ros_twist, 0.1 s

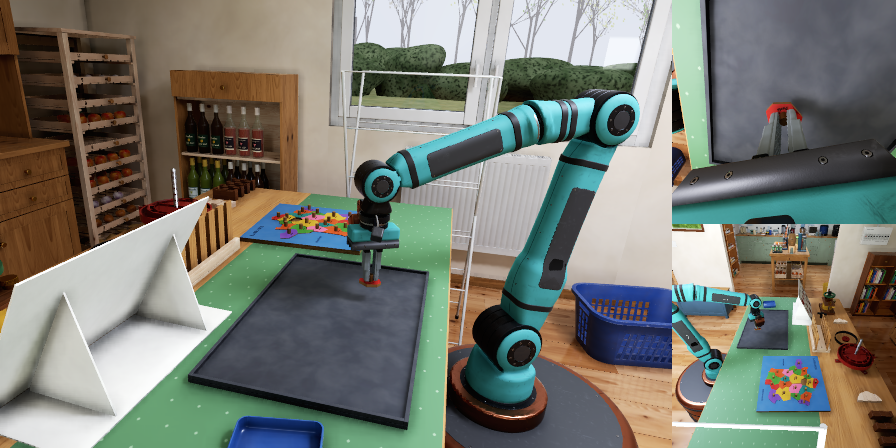R 422 149 71, 0 0 -100, 92 40 0, 10. Camera 349 1089 527, 16 -93 -33, -98 -18 4

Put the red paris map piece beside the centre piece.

twist: {linear: {x: 0.124, y: -0.193, z: 0.022}, angular: {x: -0.02, y: -0.01, z: 0.47}}
gripper: {position: 0.000}
